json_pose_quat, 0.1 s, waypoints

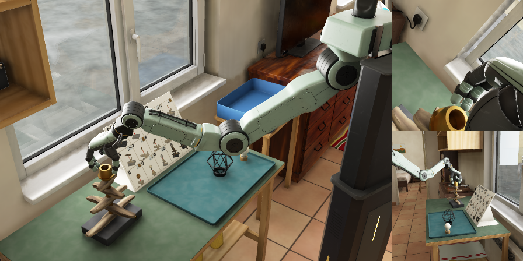R 469 668 269, 1 -1 -100, 79 61 0, 54, tips 19 19 149, 31 92 150, 8 93 150, -13 48 77. Base. Camera -765 1050 1196, 72 -45 -53, -53 -85 0
{"arm": {"position": [0.469, 0.668, 0.269], "rotation": [0.005, 0.441, 0.897, -0.003], "gripper": 0.054, "thumb": [0.019, 0.019, 0.149], "index": [0.031, 0.092, 0.150], "middle": [0.008, 0.093, 0.150], "ring": [-0.013, 0.048, 0.077]}, "base": [0.000, 0.000, 0.000]}

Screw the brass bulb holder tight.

{"arm": {"rotation": [0.001, 0.227, 0.974, 0.000], "ring": [-0.013, 0.048, 0.080]}}
